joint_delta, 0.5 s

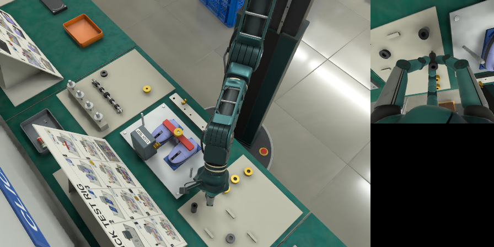R joints -14 10 79 12 -50 162, 489 120 66, 0 0 -100, -88 -47 0, 14, tips 0 -14 152, 14 8 152, -13 8 152. Torso joints 838. Base. Camera 825 213 1051, -44 -25 -86, -54 84 3

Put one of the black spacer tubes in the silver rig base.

R500497540494462510486t500512495i487492493m514491492 B500500500
